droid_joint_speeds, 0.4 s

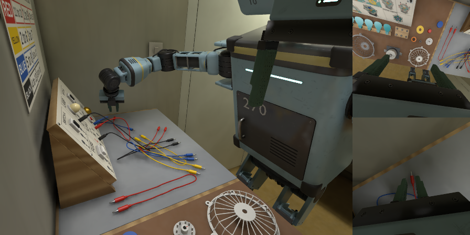R joints 96 71 -91 84 62 -91 122, 446 -617 64, -13 -47 -87, -96 27 0, 22. L joints 148 47 -98 109 122 -101 63, 398 220 369, 0 0 -100, 0 -100 0, 110. Torso joints 463. Base. Camera 621 319 441, -47 -79 -41, -87 48 7

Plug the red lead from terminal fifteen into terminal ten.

[-0.04, -0.05, -0.01, -0.09, 0.00, 0.00, 0.07, 0.80, 0.00, 0.00, 0.00, 0.00, 0.00, 0.00, 0.00, 0.00, 0.000, 0.000, 0.000, 0.000]
